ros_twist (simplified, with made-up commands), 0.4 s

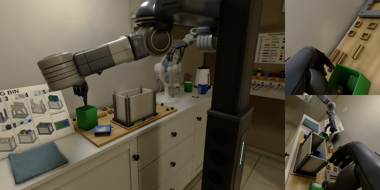R 341 -285 355, 10 29 -95, 30 90 31, 42, tips 15 18 124, 21 75 125, 4 75 125, -12 76 122, -28 78 110. L 532 256 173, 4 -5 -100, -88 47 -5, 25, tips 15 -19 125, 15 -74 125, 6 -44 74, -10 -40 66, -22 -39 59. Base. Camera -317 658 449, 69 -67 -27, -70 -71 -2

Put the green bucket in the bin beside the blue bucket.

right_twist: {linear: {x: 0.000, y: -0.001, z: 0.000}, angular: {x: 0.00, y: 0.00, z: 0.00}}
right_gripper: {position: 0.042}
right_thumb: {thumb_x: 0.000, thumb_y: 0.000, thumb_z: 0.000}
right_index: {index_x: 0.000, index_y: 0.000, index_z: 0.000}
right_middle: {middle_x: 0.000, middle_y: 0.000, middle_z: 0.000}
right_ring: {ring_x: 0.000, ring_y: 0.000, ring_z: 0.000}
right_little: {little_x: 0.000, little_y: 0.000, little_z: 0.000}
left_twist: {linear: {x: 0.001, y: 0.008, z: -0.010}, angular: {x: -0.01, y: 0.01, z: 0.02}}
left_gripper: {position: 0.024}
left_thumb: {thumb_x: 0.000, thumb_y: 0.000, thumb_z: 0.000}
left_index: {index_x: 0.000, index_y: 0.000, index_z: 0.000}
left_middle: {middle_x: 0.000, middle_y: 0.000, middle_z: 0.000}
left_ring: {ring_x: 0.000, ring_y: 0.000, ring_z: 0.000}
left_little: {little_x: 0.000, little_y: 0.000, little_z: 0.000}
cmd_vel: {linear: {x: 0.000, y: 0.000}, angular: {z: 0.000}}
